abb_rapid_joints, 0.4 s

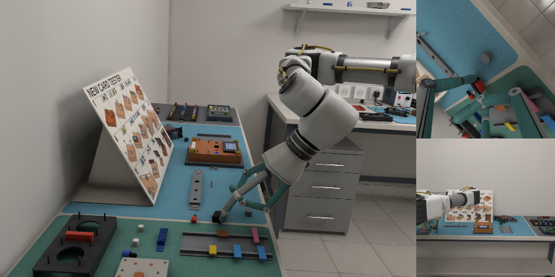R joints 93 28 -93 119 -128 91 157, 536 -15 17, 56 -5 -83, -33 90 -27, 51, tips 0 -27 200, -36 -21 140, -23 14 199. Torso joints 292. Base. Camera 486 633 398, 16 -94 -31, -98 -19 6
MoveAbsJ [92.7,27.7,-93.3,118.8,-127.8,91.1,157.2], vmax, fine, tool0;
g_MoveTo 50.8;
Set_thumb [0.0,-26.9,199.7];
Set_index [-36.0,-20.9,139.7];
Set_middle [-23.3,13.5,199.4];
Set_torso [292.4];
Set_base [0.0,0.0,0.0];

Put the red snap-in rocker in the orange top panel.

MoveAbsJ [91.9,27.8,-93.8,117.8,-128.9,90.0,156.6], vmax, fine, tool0;
g_MoveTo 51.0;
Set_thumb [0.0,-27.0,199.7];
Set_index [-36.0,-20.9,139.2];
Set_middle [-23.8,13.5,199.4];
Set_base [0.1,0.2,0.0];
